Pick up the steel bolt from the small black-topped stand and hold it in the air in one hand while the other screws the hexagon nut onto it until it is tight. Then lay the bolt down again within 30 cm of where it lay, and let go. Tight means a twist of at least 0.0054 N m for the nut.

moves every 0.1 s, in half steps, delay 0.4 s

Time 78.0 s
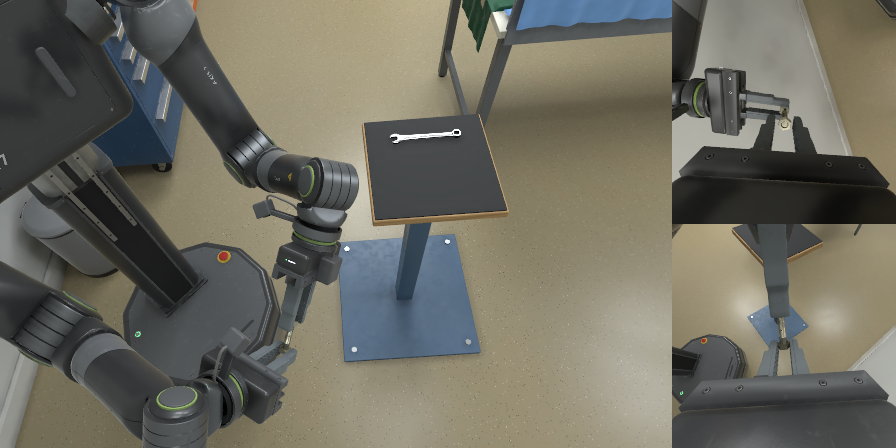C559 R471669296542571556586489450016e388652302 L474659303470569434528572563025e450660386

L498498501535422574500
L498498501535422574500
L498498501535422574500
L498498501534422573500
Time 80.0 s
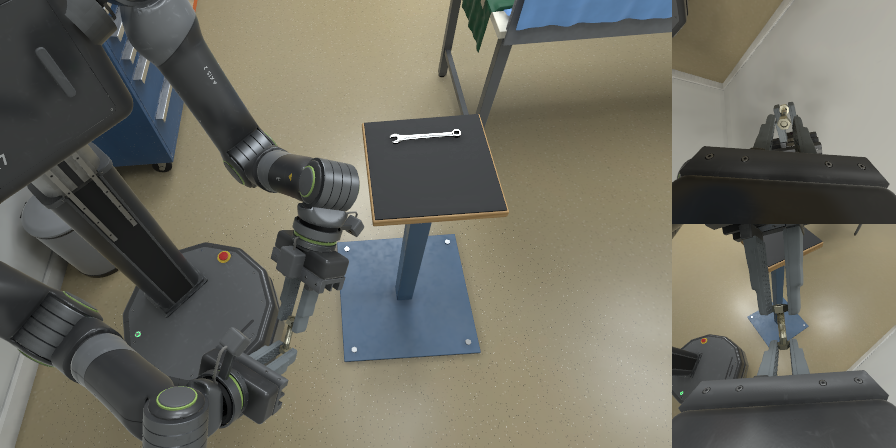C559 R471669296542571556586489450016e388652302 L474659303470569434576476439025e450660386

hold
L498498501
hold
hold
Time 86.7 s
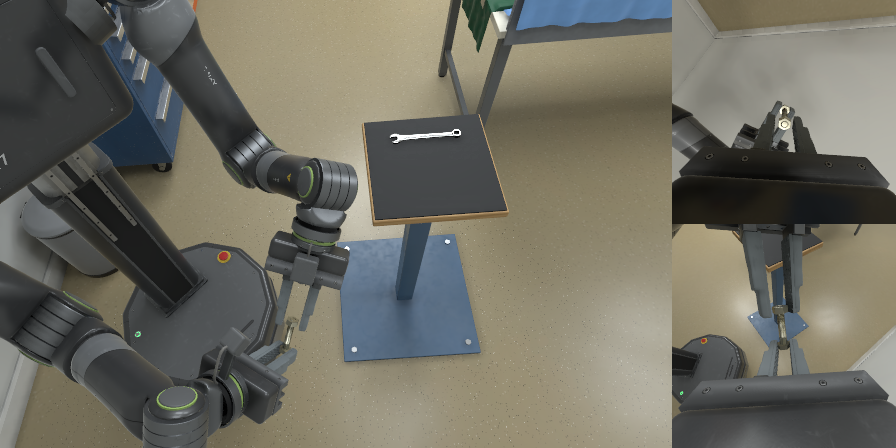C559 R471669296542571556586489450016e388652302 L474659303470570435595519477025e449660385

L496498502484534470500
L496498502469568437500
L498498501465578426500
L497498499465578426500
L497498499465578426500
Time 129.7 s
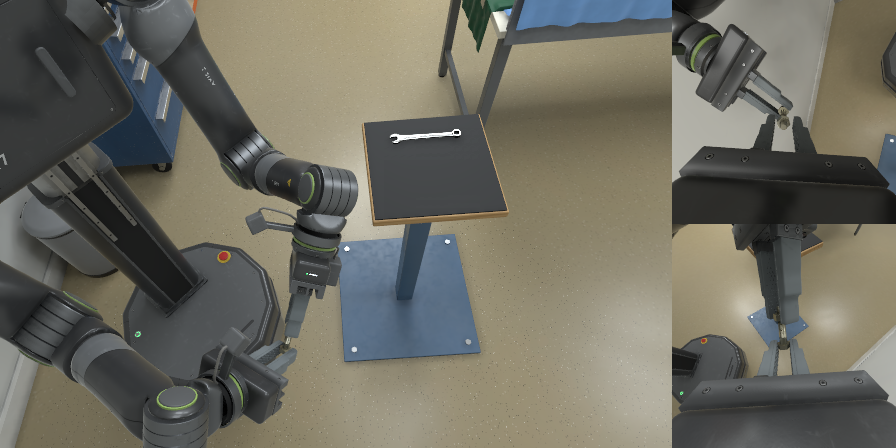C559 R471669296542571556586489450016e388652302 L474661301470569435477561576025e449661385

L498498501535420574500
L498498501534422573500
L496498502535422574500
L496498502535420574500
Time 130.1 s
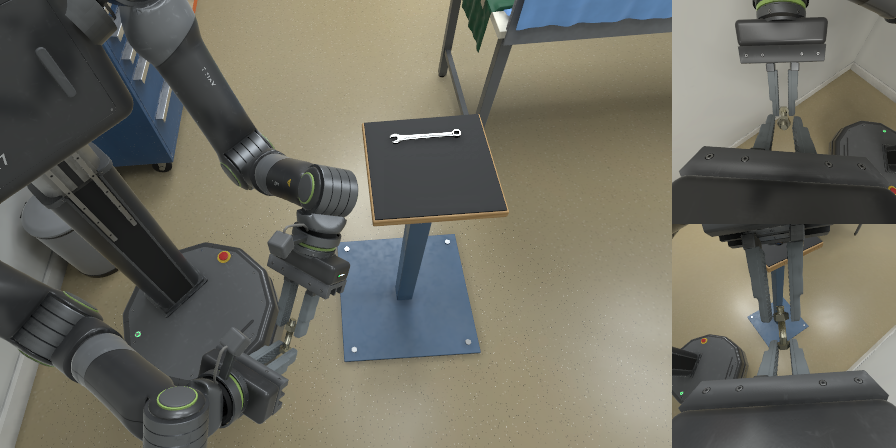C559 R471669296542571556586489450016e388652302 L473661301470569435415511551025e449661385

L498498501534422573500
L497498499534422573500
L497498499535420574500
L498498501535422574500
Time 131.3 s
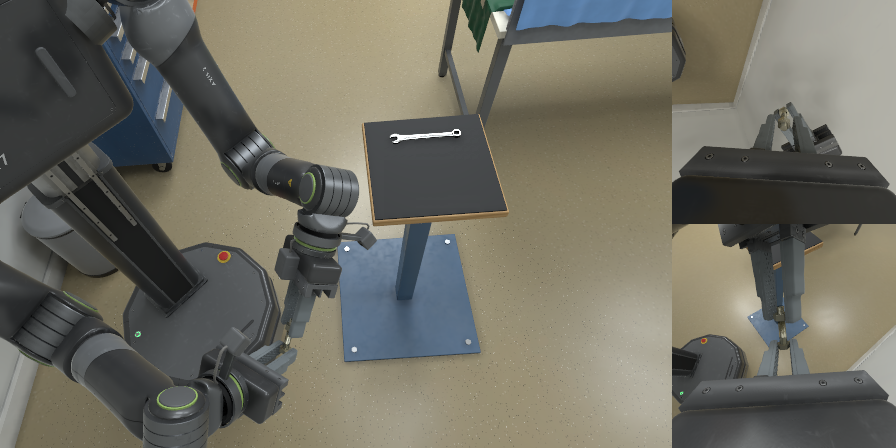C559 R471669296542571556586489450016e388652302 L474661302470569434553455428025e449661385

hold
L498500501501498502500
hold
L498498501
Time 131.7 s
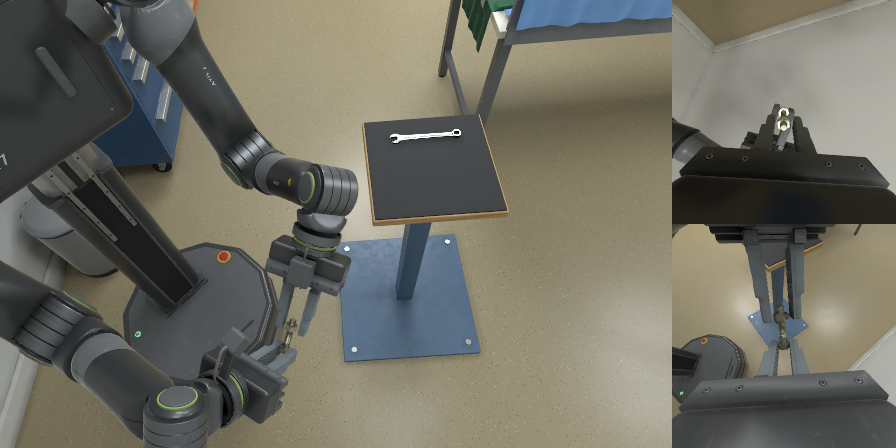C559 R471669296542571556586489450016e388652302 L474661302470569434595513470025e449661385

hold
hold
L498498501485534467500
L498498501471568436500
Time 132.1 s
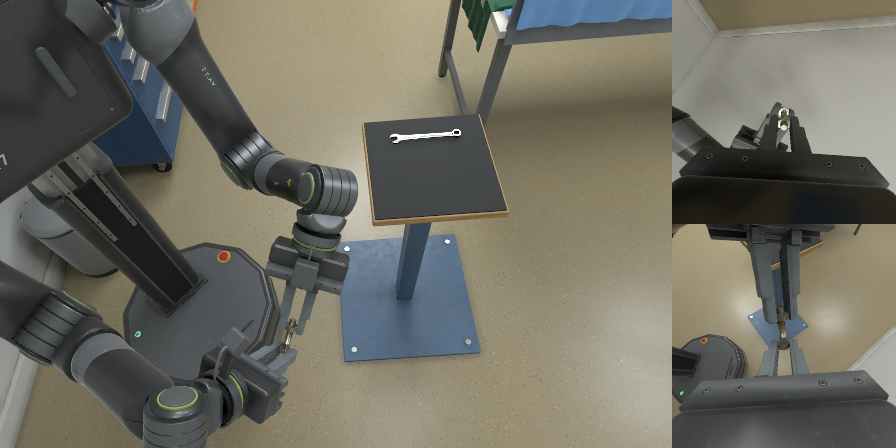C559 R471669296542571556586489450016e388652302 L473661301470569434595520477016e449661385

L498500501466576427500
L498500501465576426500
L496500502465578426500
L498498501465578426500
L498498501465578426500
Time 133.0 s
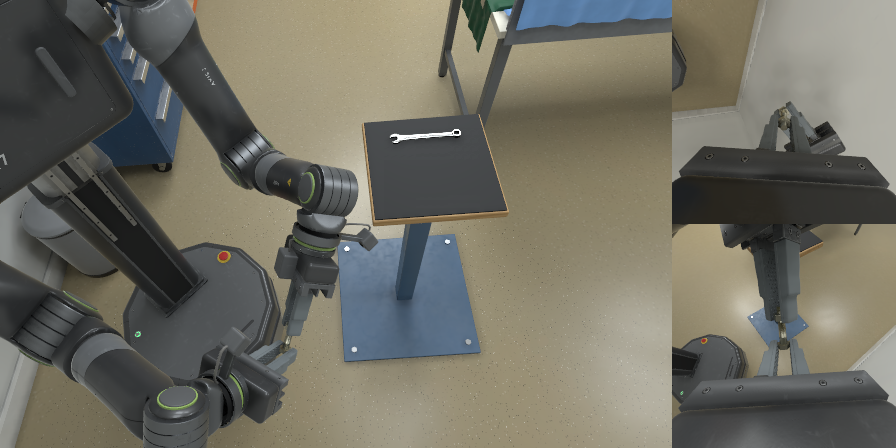C559 R471669296542571556586489450016e388652302 L473661301470569434529441425016e449661385

L498498501465578426500
L496498502465578426500
L498498501465578426500
L498500501465578426500
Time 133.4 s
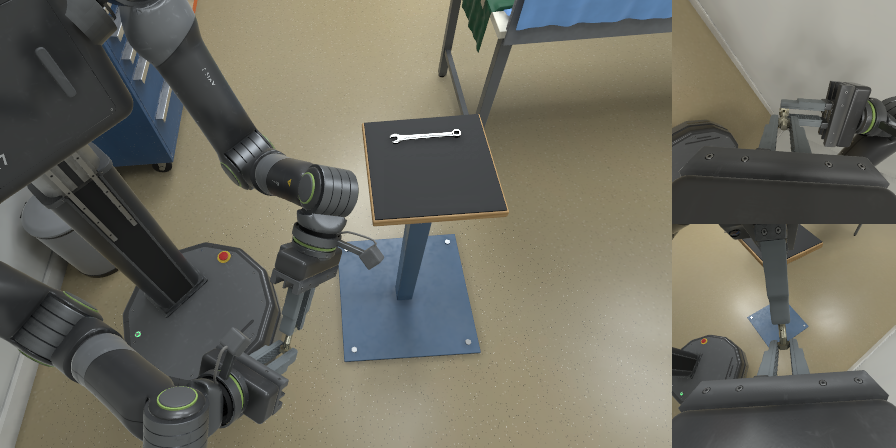C559 R471669296542571556586489449016e388652302 L473661301469569434448430451016e449661385

L498500501465578426500
L498498501465578426500
L498498501467578425500
L498498501466578423500
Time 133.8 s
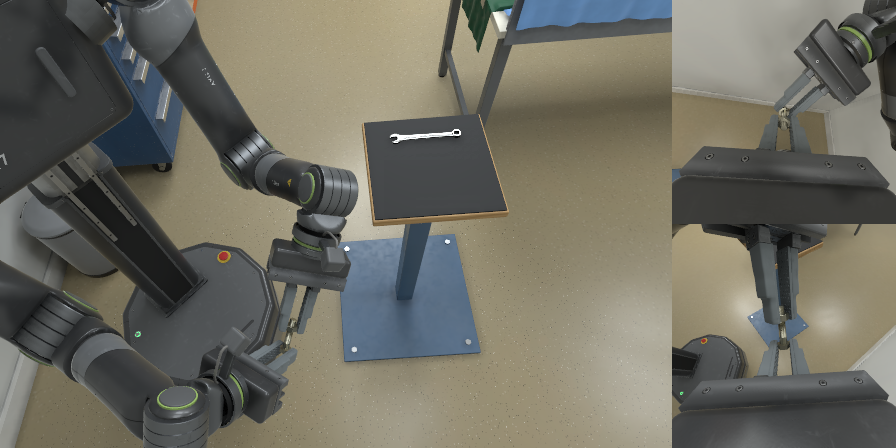C559 R471669296542571556586489450016e388652302 L473661301470569434405469512016e449661385

L498500501465578426500
L498500501465578426500
L498498501465578426500
L498498501467578425500
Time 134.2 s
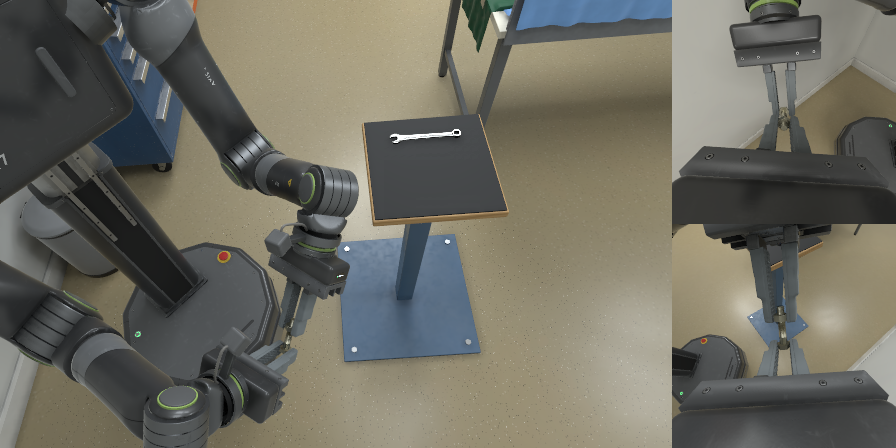C559 R471669296542571556586489450016e388652302 L473661301470569434430531565016e449661385

L498498501468572431510
L498498501479544457509
L498500501493516483500
hold
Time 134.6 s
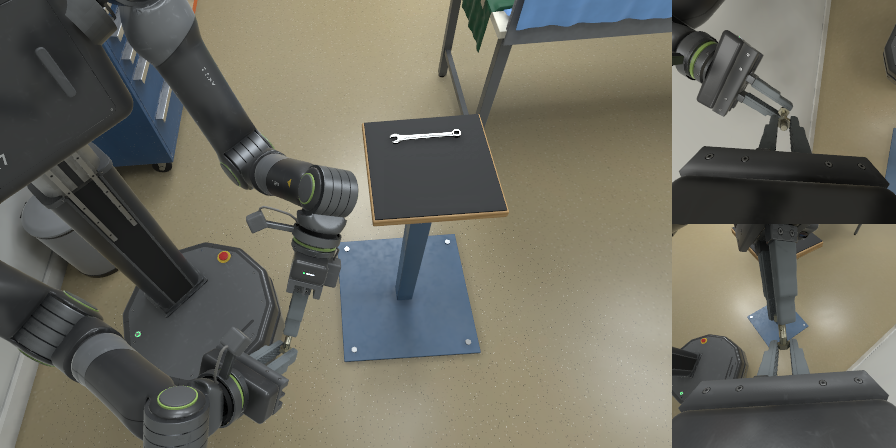C559 R471669296542572556586489450016e388652302 L473661301470569434504570571016e448661385

hold
hold
hold
hold
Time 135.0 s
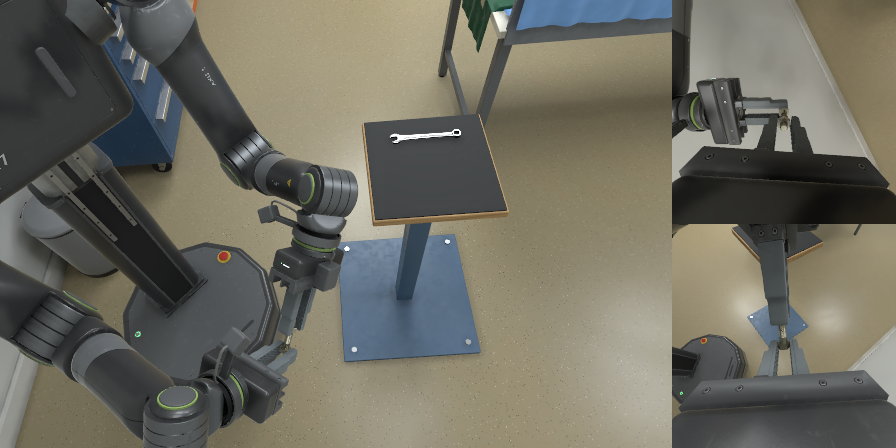C559 R471669296542571556586489450016e388652302 L473661301470569434551570550025e448661385

L496498502515466533500
L496498502529432564500
L498498501534422573500
L497498499535422574500
L497498499535422574500
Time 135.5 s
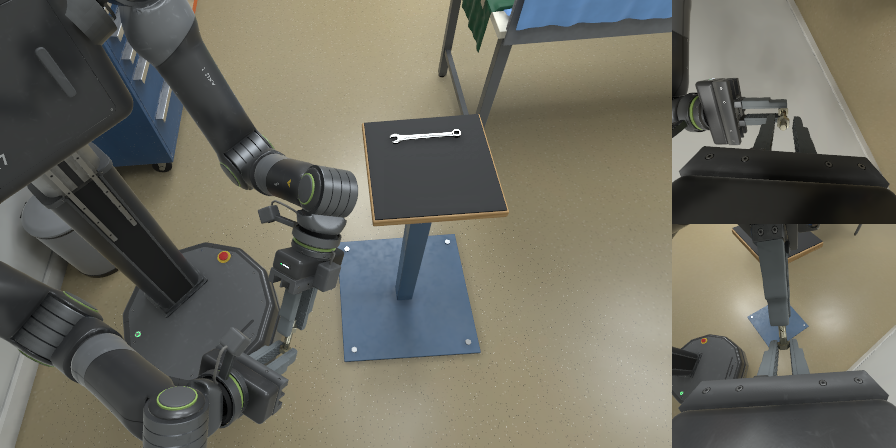C559 R471669296542571556586489450016e388652302 L473661301470569434546571553025e448661385

L498498501535422574500
L496498502535422574500
L496498502535420574500
L498498501534420573500
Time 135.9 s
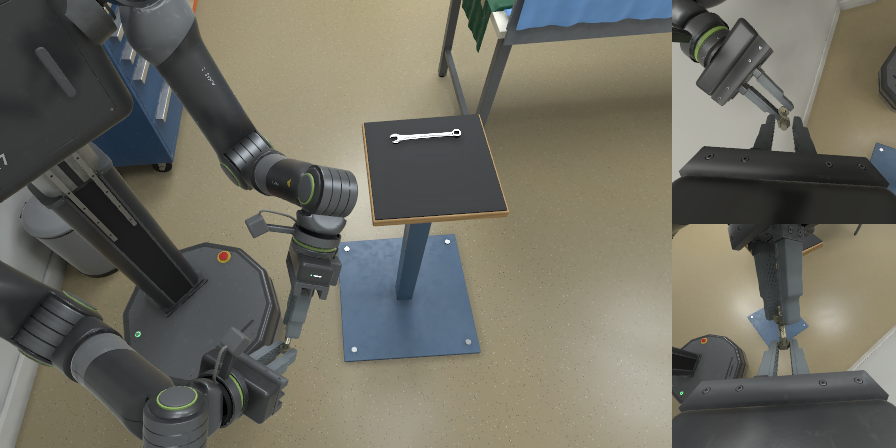C559 R471669296542571556586489450016e388652302 L473661301470569435468557575025e448661385

L498498501534422573500
L498500501535422574500
L498500501535422574500
L497498499534422573500
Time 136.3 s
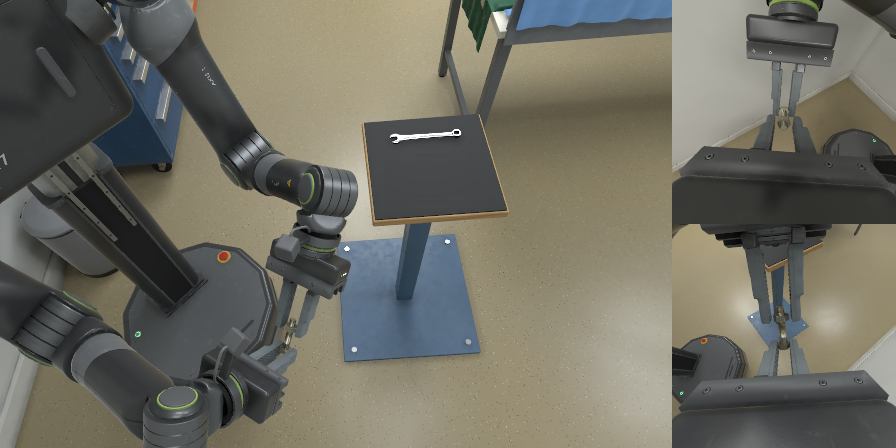C559 R471669296542571556586489450016e388652302 L473661301470569435410503544025e448661385

L498498501534422573500
L496498502535420574500
L496498502535420574500
L497498499535422574500
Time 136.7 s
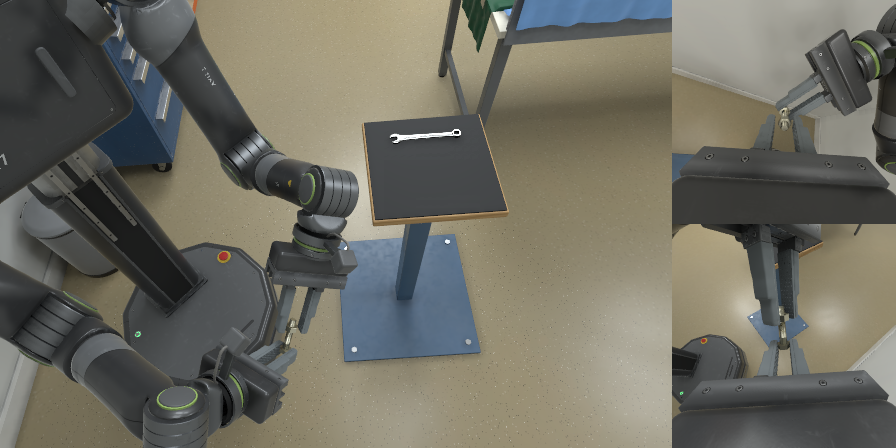C559 R471669296542571556586489450016e388652302 L474661301470569435417447482025e449661385

L497498499535422574500
L498498501535422574500
L496498502535422574500
L498500501535422574500
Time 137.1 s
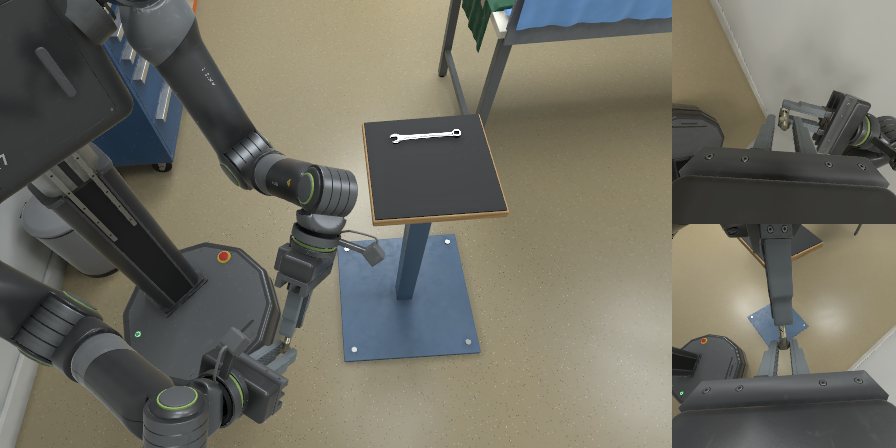C559 R471669296542571556586489450016e388652302 L473661301470569434484428432025e448661385

L498498501534422573500
L498498501534422573500
L496498502532428569475
L496498502521456543500
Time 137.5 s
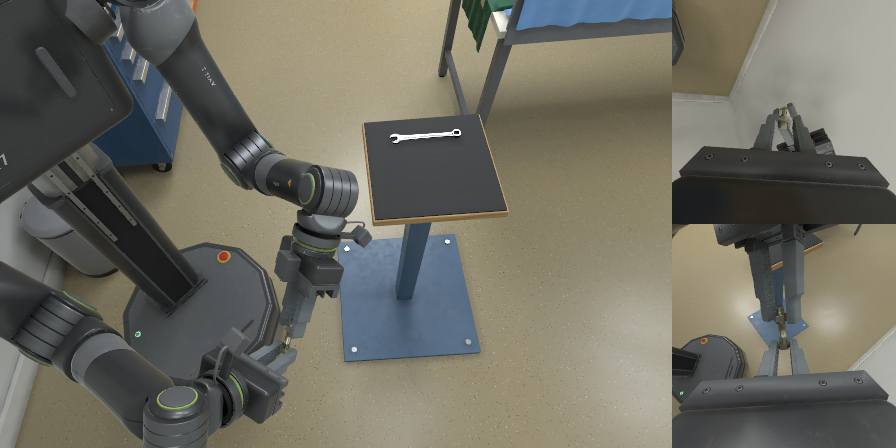C559 R471669296542571556586489450016e388652302 L473661301470569434562462431025e449661385

L498498501507484514500
hold
hold
hold
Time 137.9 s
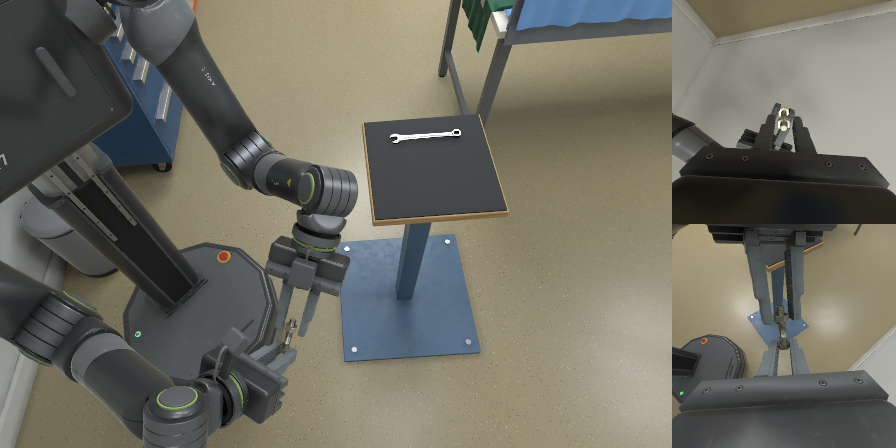C559 R471669296542571556586489450016e388652302 L473661301470569434595517474025e448661385

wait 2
L497500499485534467500
L497500499471568436500
L498498501466576427500
L498498501465578426500
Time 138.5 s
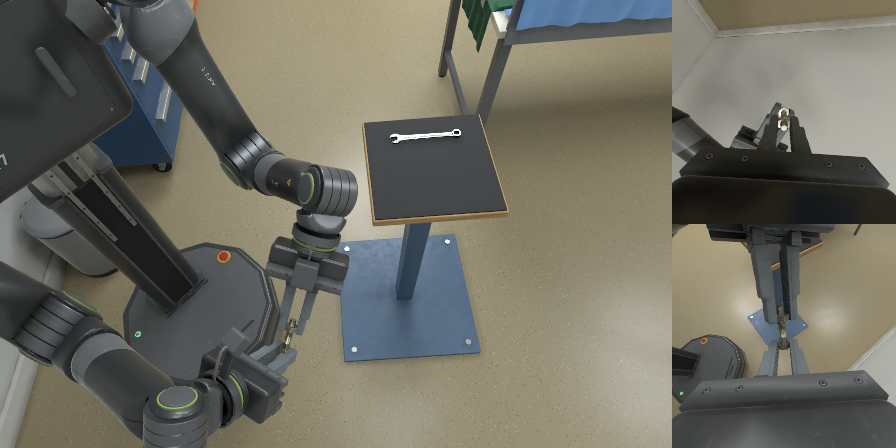C559 R471669296542571556586489450016e388652302 L473661301470569434595519477016e448661385

L498500501465578426500
L497500499465578426500
L496500502467578425500
L496498502467578425500
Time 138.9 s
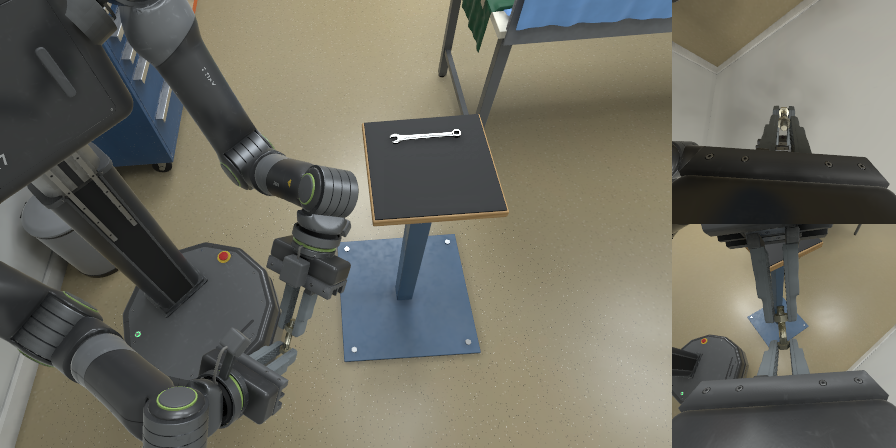C559 R471669296542571556586489449016e388652302 L473661301470569434578478441016e448661385

L497500499465578426500
L497500499465578426500
L498500501467578425500
L498498501467578425500
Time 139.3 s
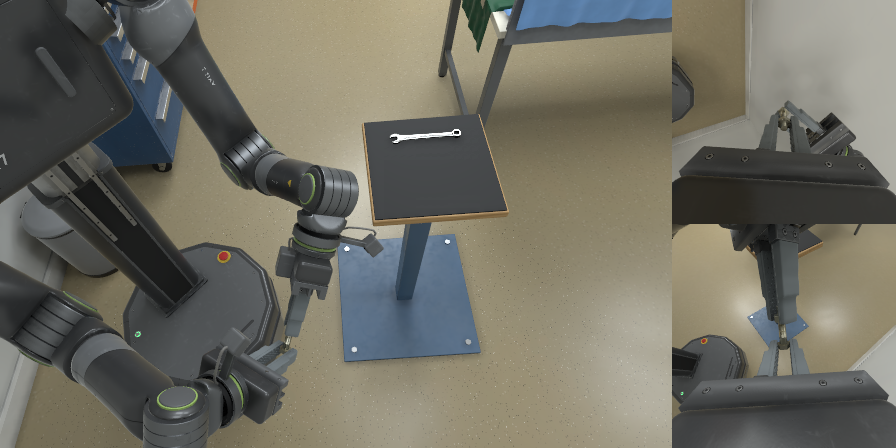C559 R471669296542571556586489450016e388652302 L473661301470569434508433426016e448661385

L498500501465578426500
L498500501465578426500
L498500501467578425500
L498498501466578423500
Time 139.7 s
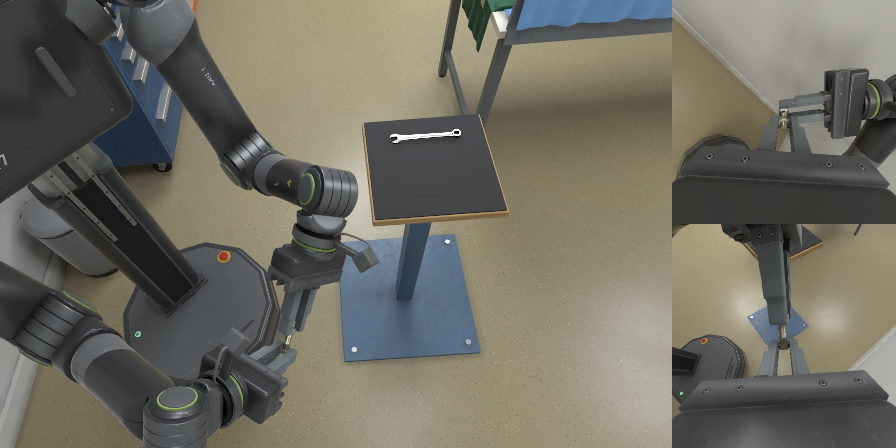C559 R471669296542571556586489450016e388652302 L473661301470569434432436464016e448661385

L498500501465578426500
L497500499465578426500
L498500501467578425500
L498498501467578425500
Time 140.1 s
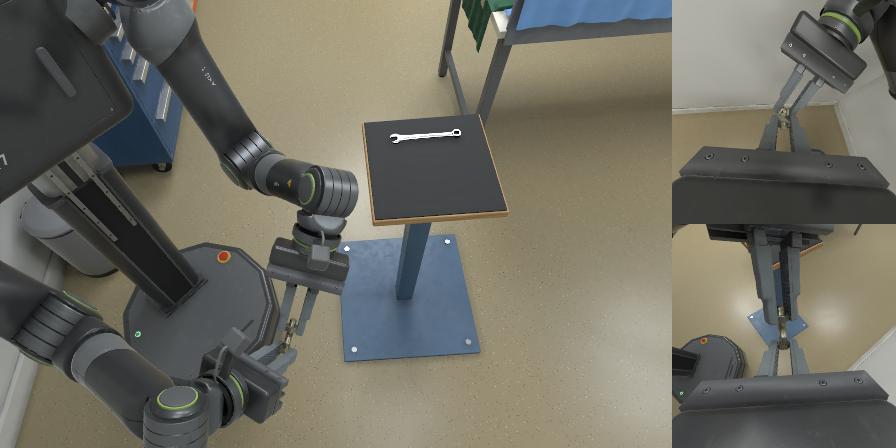C559 R471669296542571556586489450016e388652302 L473661301470569434405484527016e448661385

L498500501465578426500
L498500501464578424500
L498500501466578423500
L498498501470572430510
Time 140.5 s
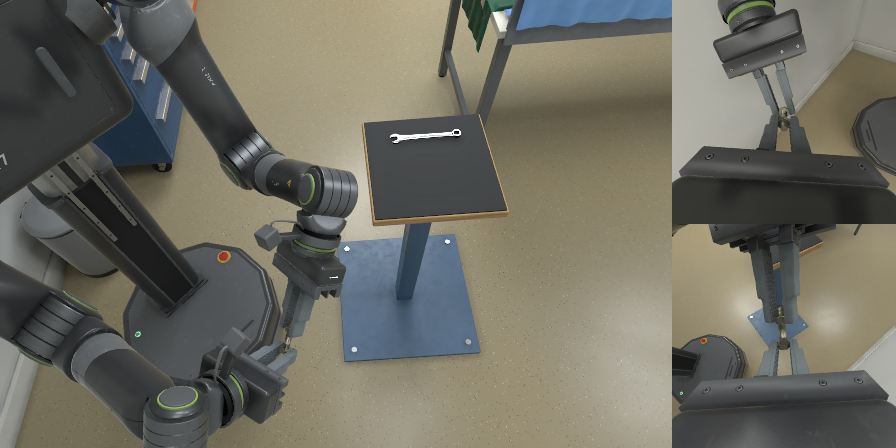C559 R471669296542571556586489450016e388652302 L473661301470569434445544571016e448661385

L497498499482546457509
L497500499494516485500
hold
hold
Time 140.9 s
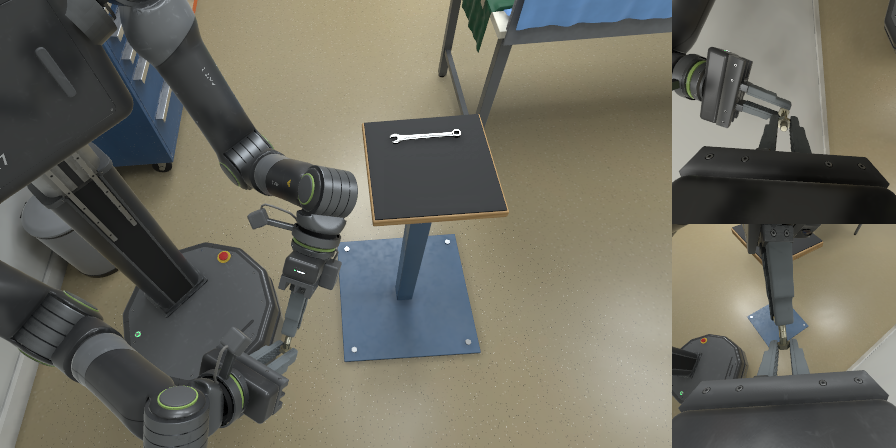C559 R471669296542572556586489450016e388652302 L473661301470569434525572564016e448661385

hold
hold
hold
hold
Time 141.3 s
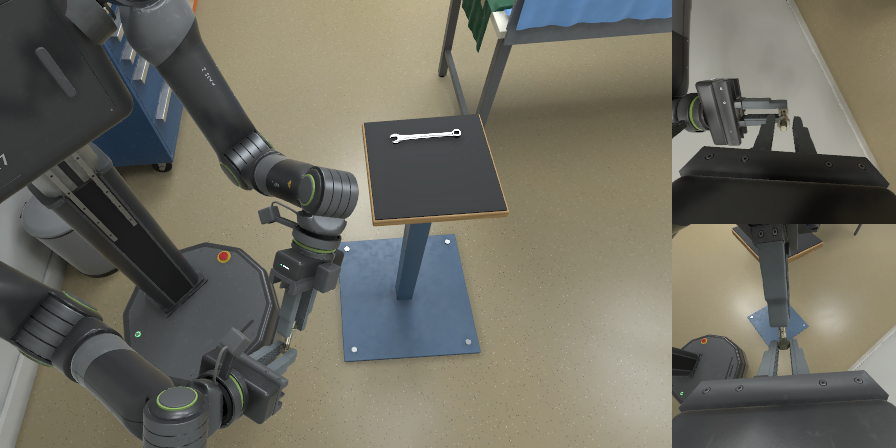C559 R471669296542571556586489450016e388652302 L473662301470569435551570550025e448661385

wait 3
L498498501514466531500
L498498501529432564500
L496498502534422573500
L496498502534422573500
L498498501535422574500
L498498501535422574500
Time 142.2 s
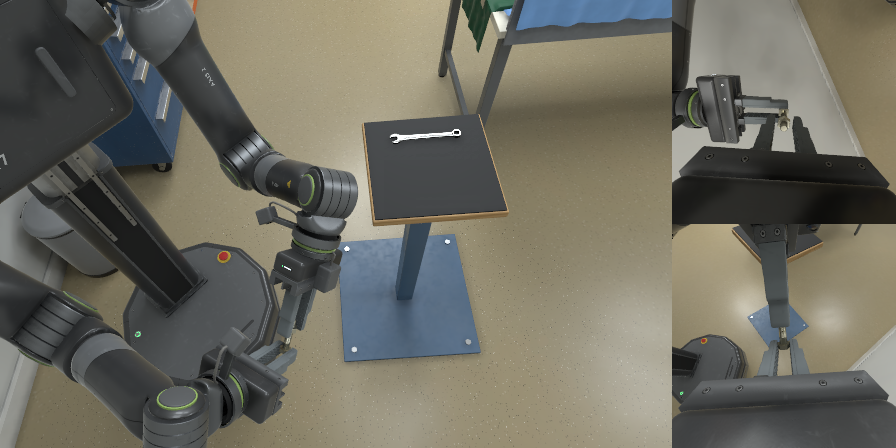C559 R471669296542571556586489450016e388652302 L473662301470569434538572559025e448661385

L498498501534422573500
L497498499534422573500
L496498500535422574500
L496498502535422574500
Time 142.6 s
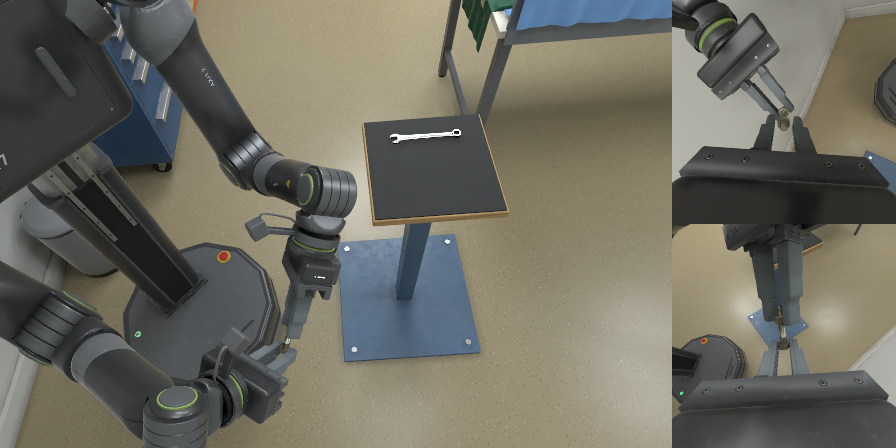C559 R471669296542571556586489450016e388652302 L473661301470569435458552574025e448661385

L498498501535420574500
L498498501535420574500
L498498501534422573500
L498500501534422573500
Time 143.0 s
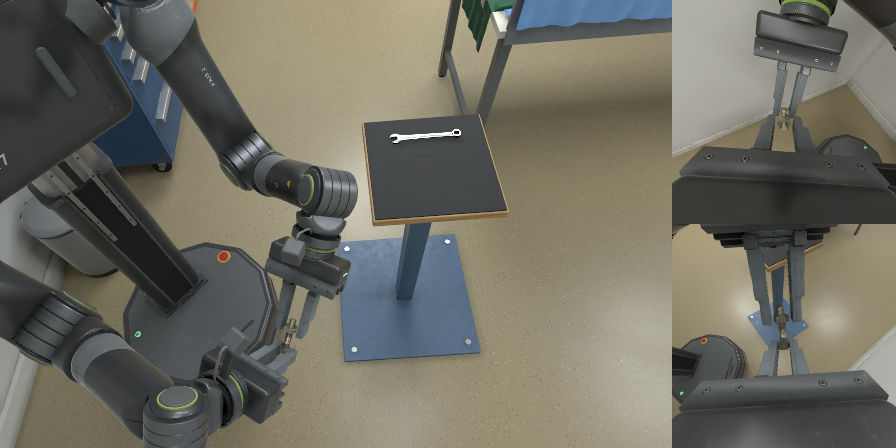C559 R471669296542571556586489450016e388652302 L473661301470569435407495538025e448661384

L496500502535422574500
L496498500535422574500
L498498501534422573500
L498498501534422573500
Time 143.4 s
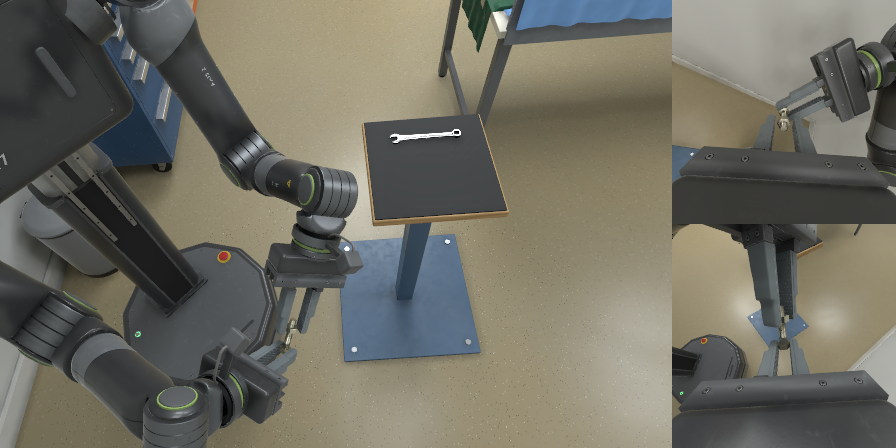C559 R471669296542571556586489450016e388652302 L473661301470569435423442474025e448661385

L498498501535422574500
L497498499535420574500
L497498499535422574500
L496498502535422574500
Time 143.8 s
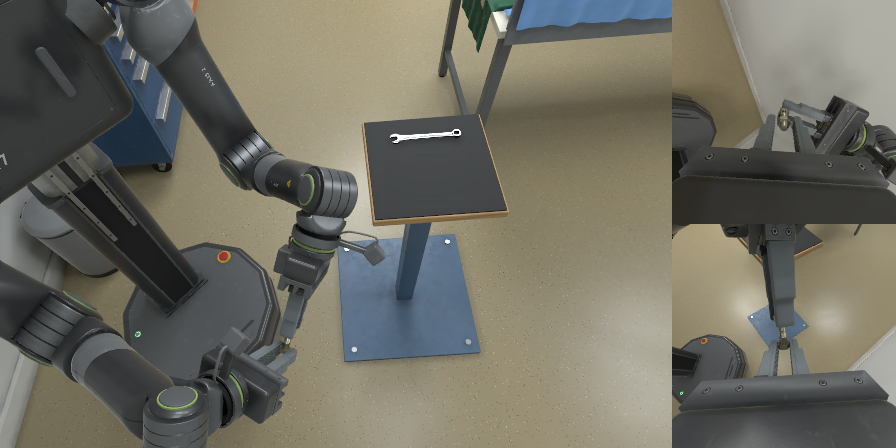C559 R471669296542571556586489450016e388652302 L473661301470569434494430429025e448661385

L498498501535422574500
L498498501532428569475
L498498501520456542500
L496498502507486514500
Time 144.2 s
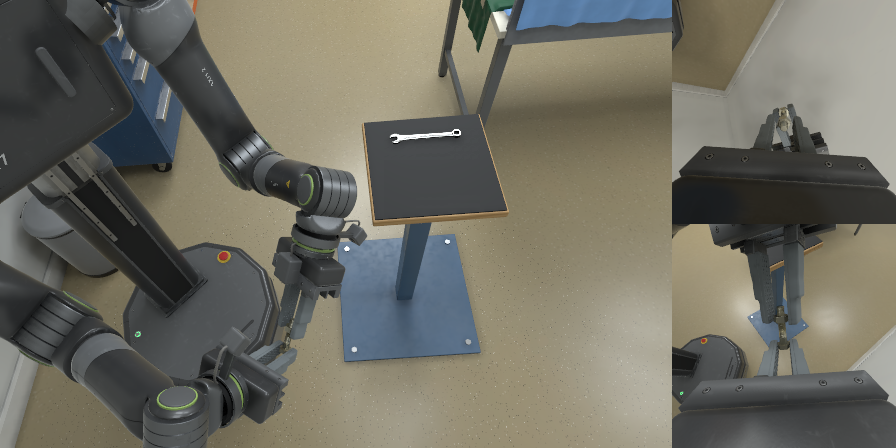C559 R471669296542571556586489450016e388652302 L473661301470569434569468435025e448661385

hold
hold
hold
hold
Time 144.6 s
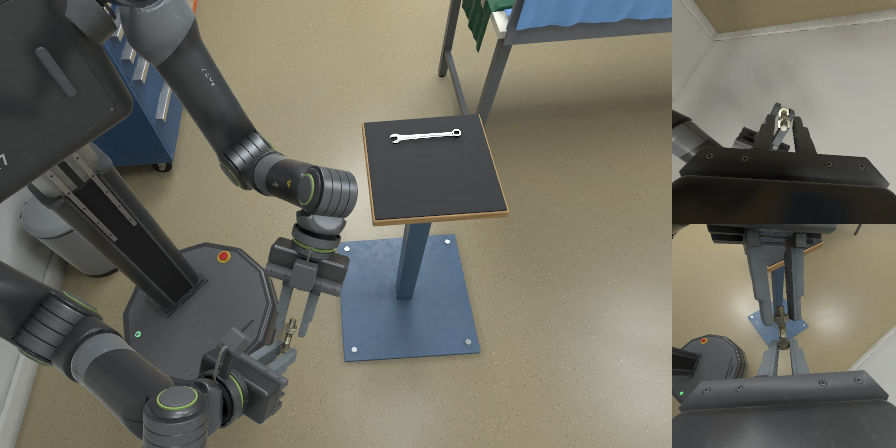C559 R471669296542571556586489450016e388652302 L473661301470569434595518476025e448661385

hold
L497498499485532467500
L497498499471566436500
L498498501466578427500
L498500501465578426500
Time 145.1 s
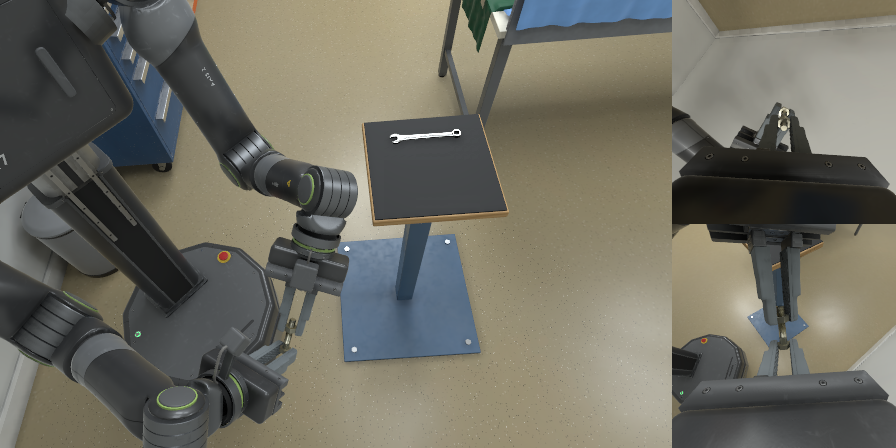C559 R471669296542571556586489450016e388652302 L473661301470569435595520476016e448661385

L498500501465578426500
L496498502465578426500
L496498500465578426500
L497498499465580426500
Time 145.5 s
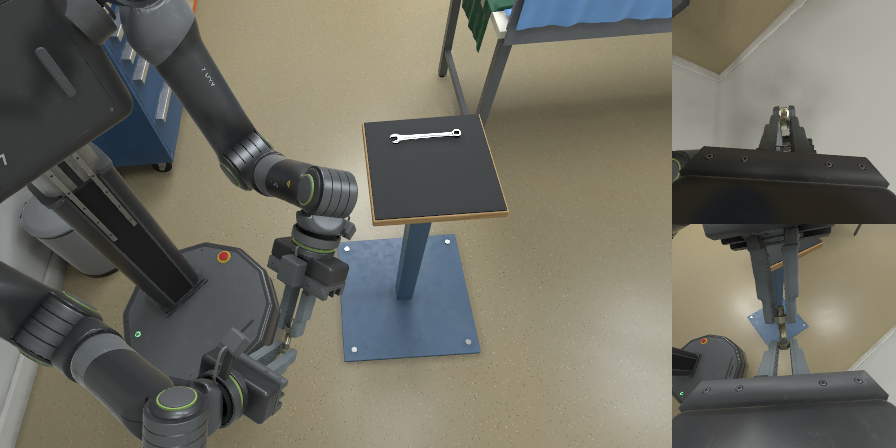C559 R471669296542571556586489449016e388652302 L473661301470569435571471436016e448661384

L497498499465580426500
L498500501465578426500
L496500502465578426500
L496498502465578426500
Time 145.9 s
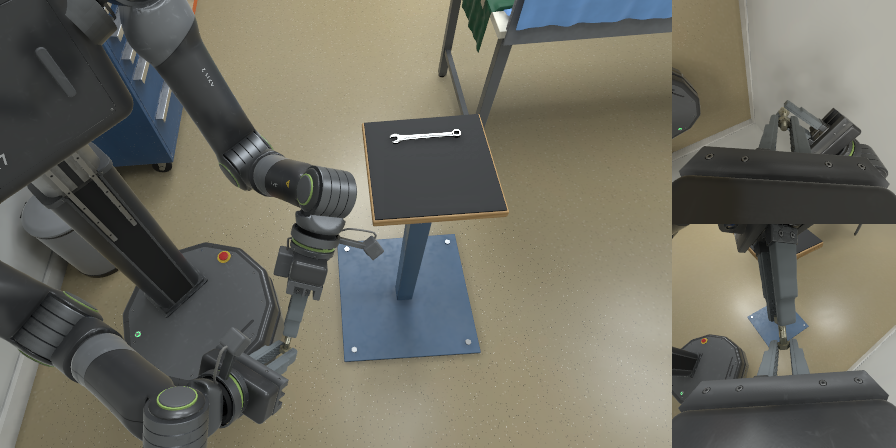C559 R471669296542571556586489450016e388652302 L473661301470569434497431428016e448661384

L497498499465578426500
L497498499466578427500
L497498499465580426500
L497498499465580426500
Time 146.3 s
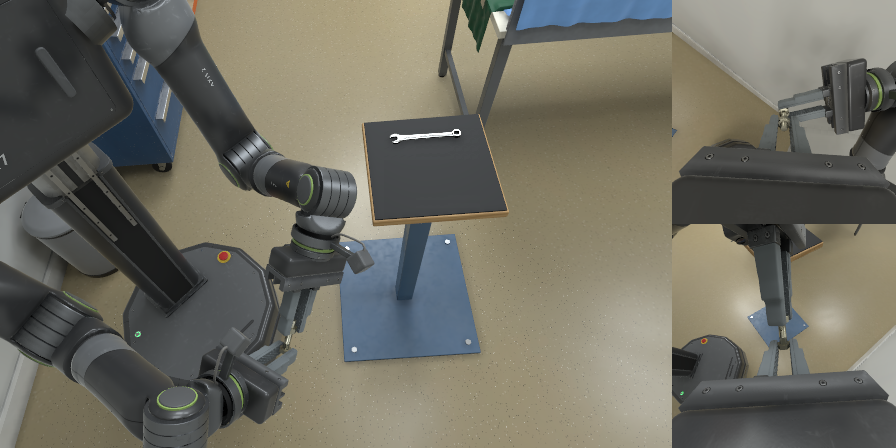C559 R471669296542571556586489450016e388652302 L473661301470569434425440471016e448661385

L498498501465578426500
L496498502465578426500
L496500502465578426500
L497500499465578426500
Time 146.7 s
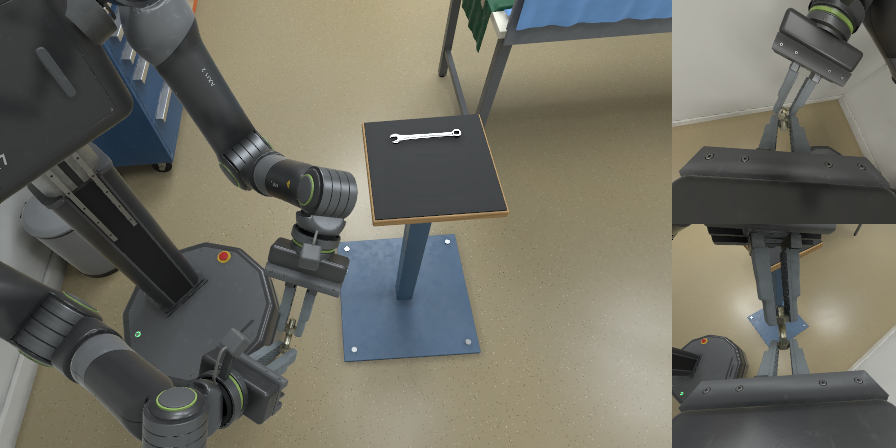C559 R471669296542571556586489450016e388652302 L473661301470569434407493535016e448661385

L497498499467578425500
L498498501467578425500
L497498499465578426500
L498500501468572431510
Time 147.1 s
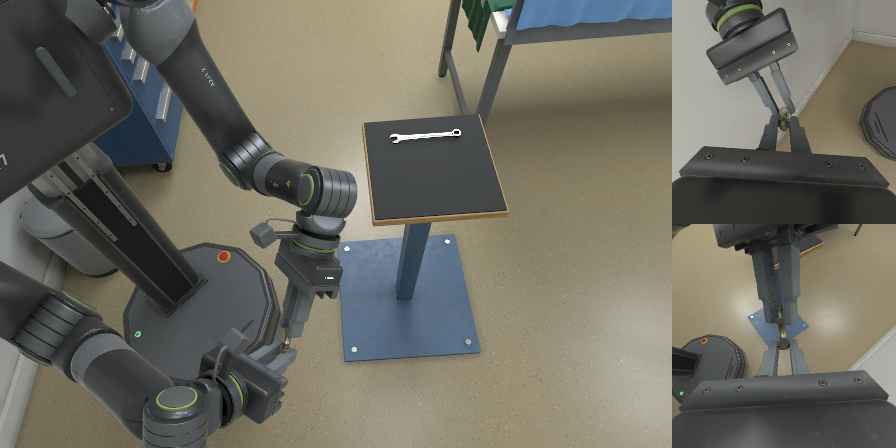C559 R471669296542571556586489450016e388652302 L473662301470569434455550573016e448661385

L496498502479546457509
hold
hold
hold
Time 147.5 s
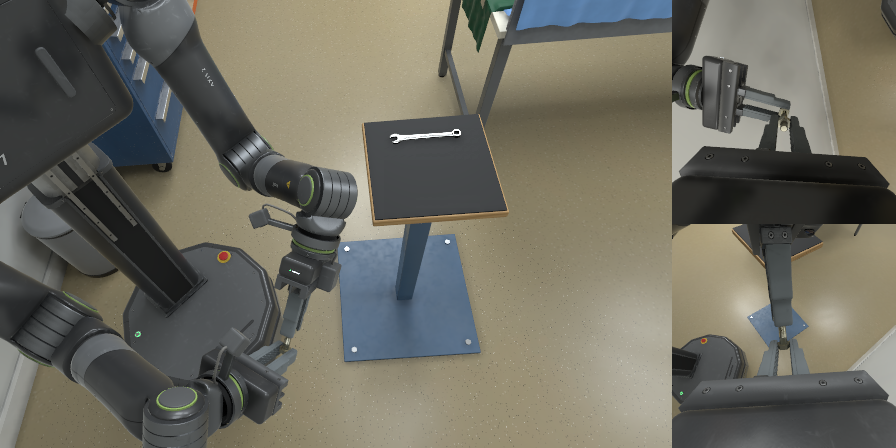C559 R471669296542571556586489450016e388652302 L473662301470569434534572560016e448661384

hold
hold
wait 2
L498500501516466530500
L497500499531434563500
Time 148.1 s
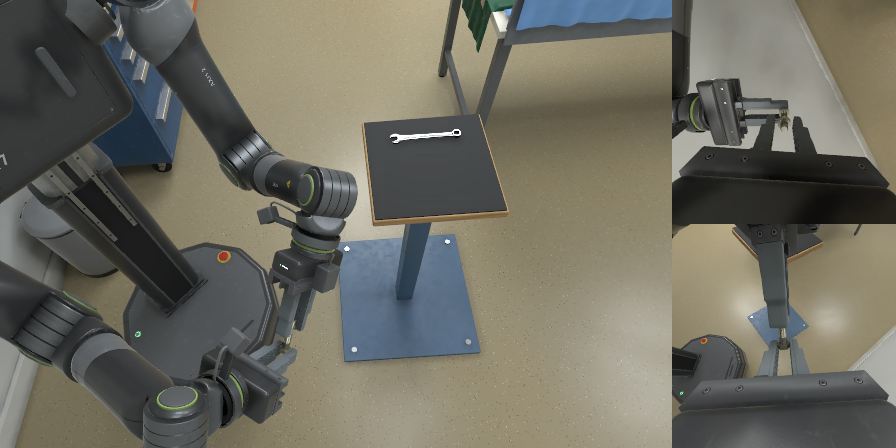C559 R471669296542571556586489450016e388652302 L473661301470569434550570550025e448661385

L497498499534422573500
L498498501534422573500
L496498502535422574500
L496498502535420574500
L498498501535420574500
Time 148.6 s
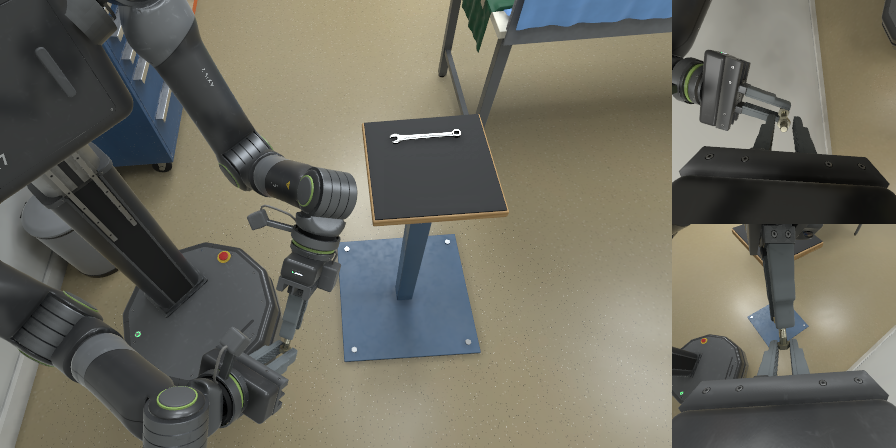C559 R471669296542571556586489450016e388652302 L473662301470569435508570571025e448661384

L498498501533422575500
L498498501534422573500
L498500501534422573500
L497498499534422573500
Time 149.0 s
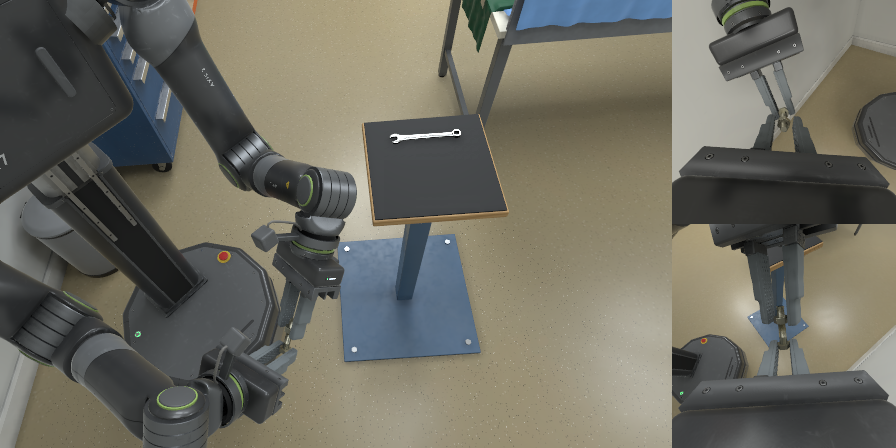C559 R471669296542571556586489450016e388652302 L473662301470570435432533566025e448661384

L496498502535422574500
L496498502535420574500
L498498501535420574500
L497498499535422574500
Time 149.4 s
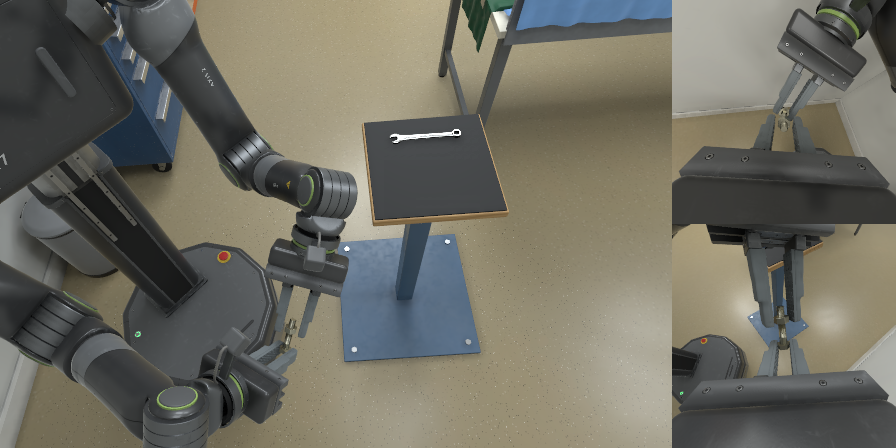C559 R471669296542571556586489450016e388652302 L473662301470569434405472515025e448661384

L498498501535422574500
L498498501534422573500
L498498501534422573500
L496498502535422574500
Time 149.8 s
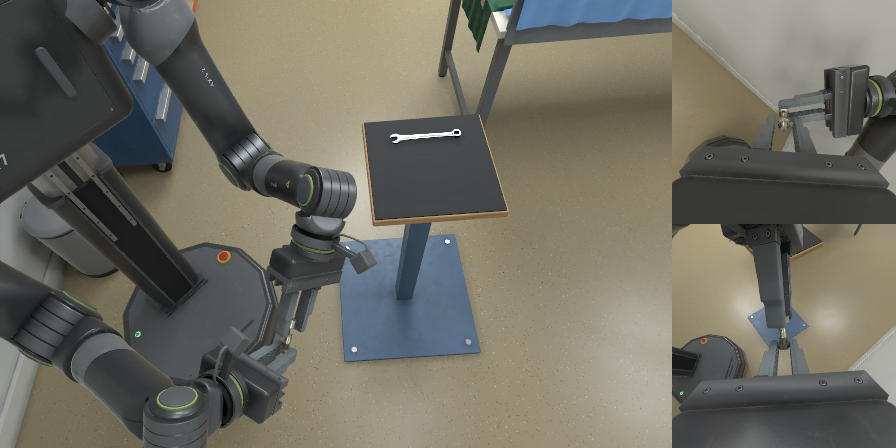C559 R471669296542571556586489450016e388652302 L473662301470569434446431452025e448661384

L496498502535422574500
L498500501535422574500
L497500499535422574500
L497498499535422574500
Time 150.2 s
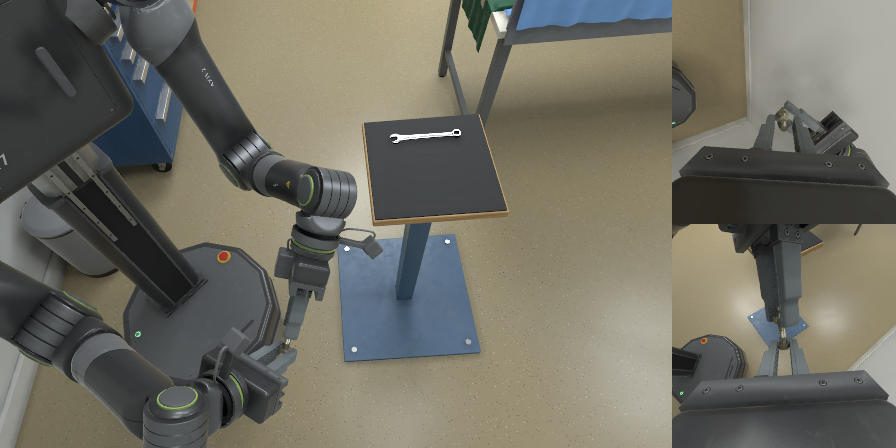C559 R471669296542571556586489450016e388652302 L473662301470569434524439425025e448661384

L498498501532426569475
L498498501521454543500
hold
hold
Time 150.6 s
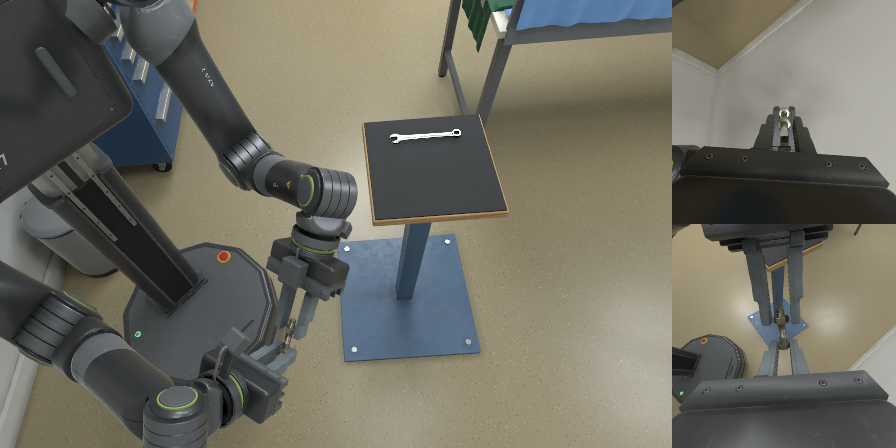C559 R471669296542571556586489450016e388652302 L473662301470569434586491450025e448661385

hold
hold
hold
hold
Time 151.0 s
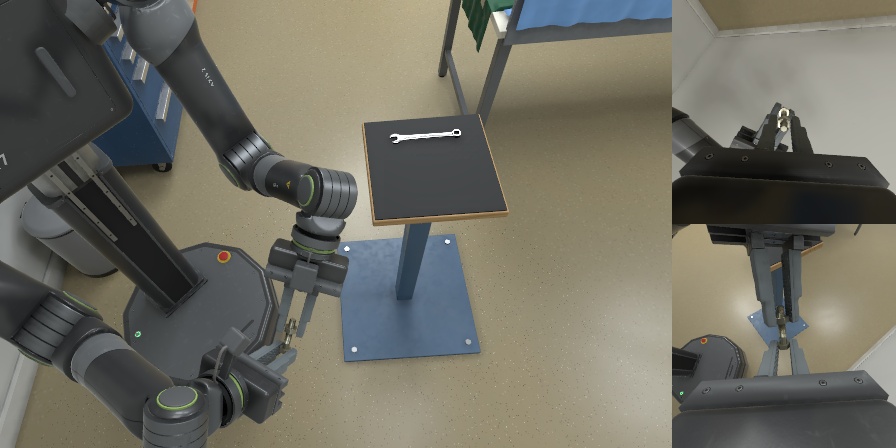C559 R471669296542571556586489450016e388652302 L473662301470569434595520477016e448661384

L496498502485534467500
L496498502471566436500
L498498501466576427500
L498498501465578426500
L498498501465578426500
L498498501465578426500
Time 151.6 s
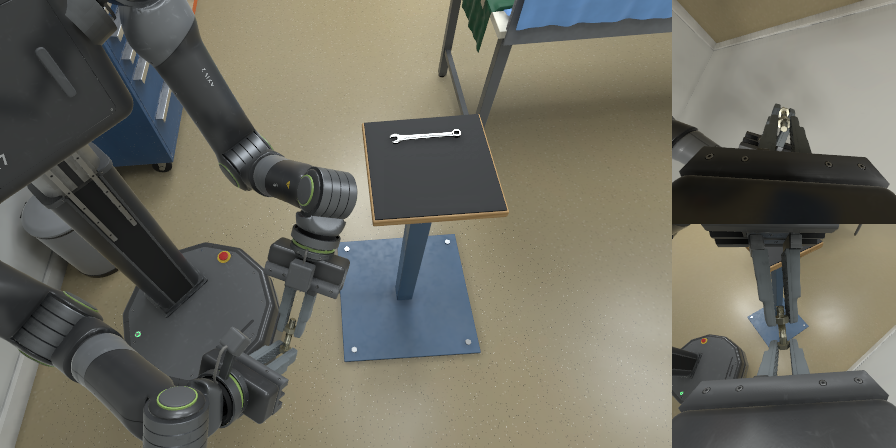C559 R471669296542571556586489450016e388652302 L473662301470569434591501459016e448661384

L498498501465578426500
L498498501465578426500
L498498501465578426500
L498498501465578426500
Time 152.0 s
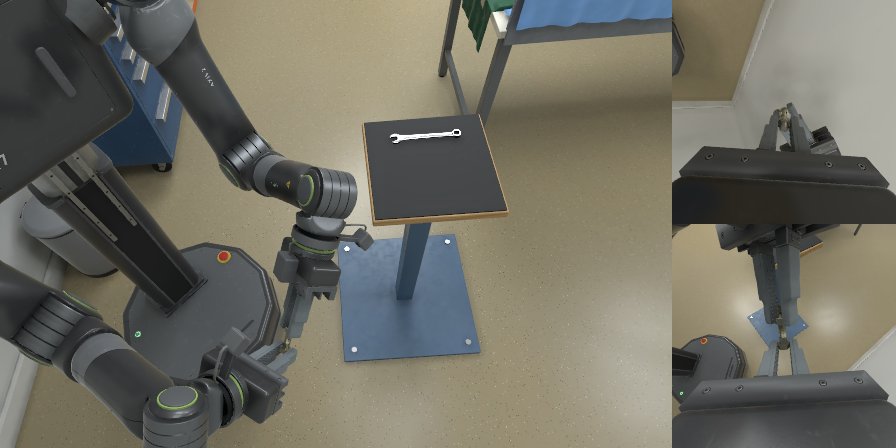C559 R471669296542571556586489450016e388652302 L473662301470569434538446425016e448661384

L496498500465578426500
L496498500465578426500
L498498501465578426500
L498498501465580426500
